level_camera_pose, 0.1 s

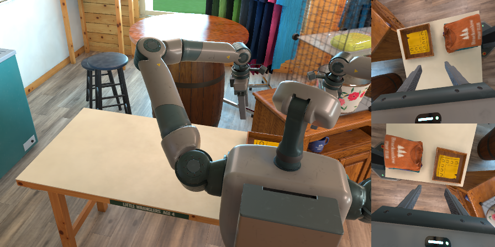R 530 723 1146, -11 98 14, 23 -11 97, 77. L 260 724 1209, 19 98 7, -23 12 -97, 77. Base. Camera 1045, 1 55 83, 100 -2 0
R633681537489598514523489597077 L565681552519598507477512403077 B500500500

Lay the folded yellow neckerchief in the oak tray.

R633676527488599512523491597080 L558677545516599506477509403080
